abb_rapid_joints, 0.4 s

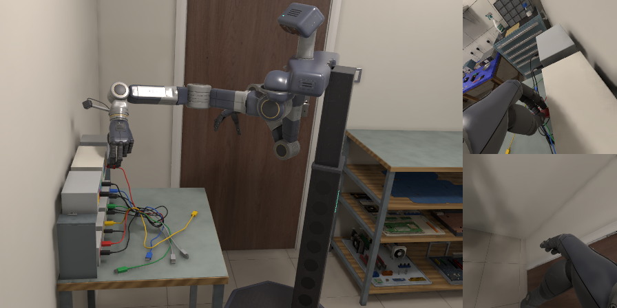R joints 27 5 -3 128 14 -98 -17, 388 -279 134, 0 0 -100, 100 0 0, 96, tips 15 -12 123, 21 106 124, 4 106 125, -13 107 122, -28 104 102. L joints -4 87 81 46 -119 -87 90, 542 493 222, 8 7 -99, 64 -77 -1, 1, tips 13 -45 121, 23 -63 126, 4 -59 127, -10 -43 56, -22 -42 51. Torso joints 661. Base. Camera -225 1760 834, 26 -90 -36, -95 -30 8
T_ROB_R: MoveAbsJ [26.8,5.2,-3.5,127.9,14.3,-98.1,-16.7], vmax, fine, tool0;
T_ROB_R: g_MoveTo 96.0;
T_ROB_R: Set_thumb [14.9,-12.0,123.1];
T_ROB_R: Set_index [21.1,105.7,124.2];
T_ROB_R: Set_middle [4.0,106.3,125.3];
T_ROB_R: Set_ring [-12.5,106.7,121.6];
T_ROB_R: Set_little [-28.2,104.4,102.2];
T_ROB_L: MoveAbsJ [-4.3,86.7,81.3,46.4,-118.8,-87.1,89.9], vmax, fine, tool0;
T_ROB_L: g_MoveTo 1.1;
T_ROB_L: Set_thumb [12.9,-45.0,121.5];
T_ROB_L: Set_index [22.9,-62.8,126.0];
T_ROB_L: Set_middle [3.7,-59.4,127.0];
T_ROB_L: Set_ring [-9.7,-42.7,56.0];
T_ROB_L: Set_little [-22.0,-42.1,50.8];
Set_torso [661.1];
Set_base [0.0,0.0,0.0];

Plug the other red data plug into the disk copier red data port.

T_ROB_R: MoveAbsJ [26.8,5.2,-3.5,128.0,14.3,-98.1,-16.7], vmax, fine, tool0;
T_ROB_L: MoveAbsJ [-5.5,86.7,81.1,49.1,-118.2,-86.0,88.1], vmax, fine, tool0;
T_ROB_L: g_MoveTo 16.7;
T_ROB_L: Set_thumb [14.5,-28.4,123.9];
T_ROB_L: Set_index [24.0,-65.5,125.4];
T_ROB_L: Set_middle [5.0,-65.2,125.2];
T_ROB_L: Set_ring [-9.6,-40.5,65.4];
T_ROB_L: Set_little [-21.0,-40.1,56.8];
Set_base [0.1,0.1,0.0];
